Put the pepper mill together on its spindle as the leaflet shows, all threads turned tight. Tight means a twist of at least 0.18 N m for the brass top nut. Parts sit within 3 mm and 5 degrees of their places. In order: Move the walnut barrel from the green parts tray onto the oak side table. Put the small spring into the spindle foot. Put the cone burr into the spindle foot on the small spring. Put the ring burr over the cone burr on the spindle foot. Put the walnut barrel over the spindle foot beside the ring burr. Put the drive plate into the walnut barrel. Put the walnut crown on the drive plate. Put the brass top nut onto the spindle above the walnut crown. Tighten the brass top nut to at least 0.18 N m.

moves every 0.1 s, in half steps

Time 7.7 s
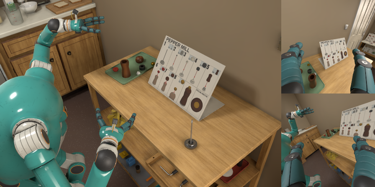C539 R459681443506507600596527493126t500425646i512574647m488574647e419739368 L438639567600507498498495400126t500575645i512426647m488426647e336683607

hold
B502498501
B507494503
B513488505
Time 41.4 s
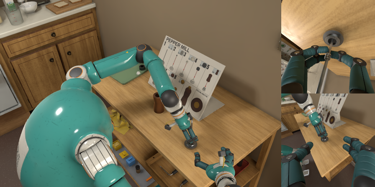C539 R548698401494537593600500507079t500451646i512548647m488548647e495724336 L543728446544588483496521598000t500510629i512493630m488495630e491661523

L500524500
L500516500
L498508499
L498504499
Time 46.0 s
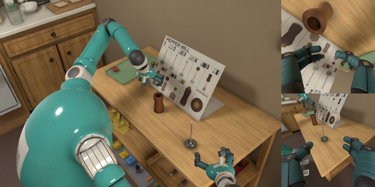C539 R548698401494537593600500507079t500451646i512548647m488548647e495724336 L500705526526589536405516528032t500525629i512476631m488476631e447643567

L468506596502442501500e448508526
L466508599500442500500e444512525
L465510601500444500500e442516524
L464516605502442501500
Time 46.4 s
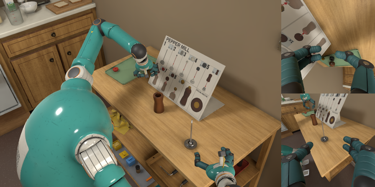C539 R548698401494537593600500507079t500451646i512548647m488548647e495724336 L493706545511589543402516491032t500525629i512476631m488476631e434646573

L463522610502442501500
L462528614500446500500
L461536616500450500500
L463544607500460500500
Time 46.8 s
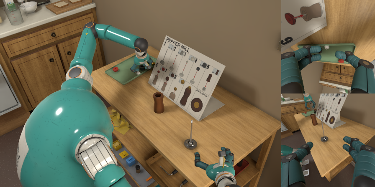C539 R548698401494537593600500507079t500451646i512548647m488548647e495724336 L482713572489590543416515447032t500525629i512476631m488476631e422651577

L466550599500472500500
L471550583501486498500
L477548565503496500500
L485542544
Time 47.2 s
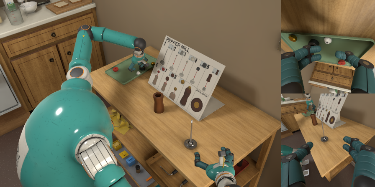C539 R548698401494537593600500507079t500451646i512548647m488548647e495724336 L475724590483589542424515437032t500525629i512476631m488476631e414655578

L492534524
L497520510
hold
hold
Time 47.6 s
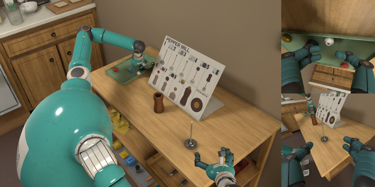C539 R548698401494537593600500507079t500451646i512548647m488548647e495724336 L473728594483589542424516437032t500525629i512476631m488476631e413656579

hold
hold
L503506500
L506516499
L504522501
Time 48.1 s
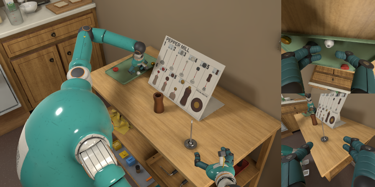C539 R548698401494537593600500507079t500451646i512548647m488548647e495724336 L474730593483589542424516437032t500525629i512476631m488476631e414656579

L503524500498500499500
L500524500e508496499
L500520500
L503512500
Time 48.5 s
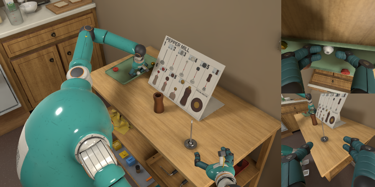C539 R548698401494537593600500507079t500451646i512548647m488548647e495724336 L474735593484589542424516437032t500525629i512476631m488476631e416656579

L500510500
L500506500
Lt500500501
hold
Lt500501502
Lt500497502i500505500m500504500
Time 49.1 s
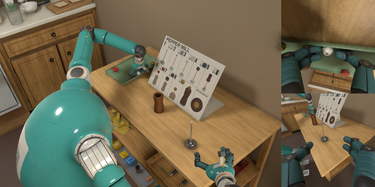C539 R548698401494537593600500507079t500451646i512548647m488548647e495724336 L474736593484589542424515437031t500524628i512476631m488476631e416656579

Lt500489502i500512500m500512500
Lt500489501
Li500499499m500505499
Lt500503499i500502499
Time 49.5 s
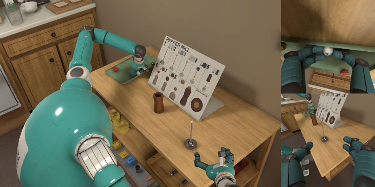C539 R548698401494537593600500507079t500451646i512548647m488548647e495724336 L474735593484589542424515437017t500518630i512480632m488486631e416656579

Lt500501497i500505497m500501498
Lt500498497i500509497m500503498
Lt500499499i500505499m500502499
Lt500498500m500502500
hold
Lt500497499i500505499
hold
